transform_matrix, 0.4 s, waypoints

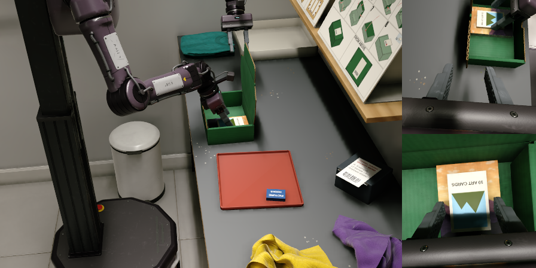R 467 -64 849, 46 1 -89, 3 -100 0, 68. L 540 154 1001, 1 -63 -78, -100 -1 0, 44. Base. Camera 276 -1600 1870, 5 82 -57, 100 -9 -4
right matrix: 0.890 0.027 0.455 0.467 0.024 -1.000 0.012 -0.064 0.455 0.000 -0.890 0.849; gripper: 0.068
left matrix: 0.010 -1.000 0.010 0.540 -0.776 -0.014 -0.630 0.154 0.630 -0.001 -0.776 1.001; gripper: 0.044
base: 0.000 0.000 0.000

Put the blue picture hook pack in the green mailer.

right matrix: 0.891 -0.005 0.454 0.464 -0.004 -1.000 -0.003 -0.101 0.454 0.000 -0.891 0.904
left matrix: 0.011 -1.000 0.009 0.540 -0.777 -0.014 -0.629 0.154 0.629 0.000 -0.777 1.001
